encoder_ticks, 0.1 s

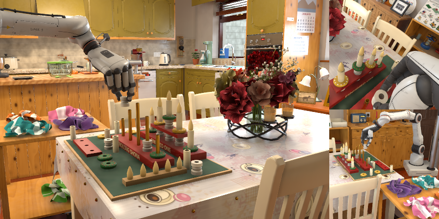R joints -36 12 80 -59 81 68, 644 282 983, 18 19 -96, 74 -68 0, 13, tips 22 42 176, 22 89 177, 9 63 89, -14 60 79, -31 59 72. Torso joints 279. Camera 695 -863 1136, 8 98 -18, 100 -9 -1
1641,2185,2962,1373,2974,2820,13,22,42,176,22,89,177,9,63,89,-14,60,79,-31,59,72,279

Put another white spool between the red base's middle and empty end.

1639,2187,2964,1380,2965,2827,0,23,56,173,24,76,174,9,64,89,-14,60,80,-31,59,72,279
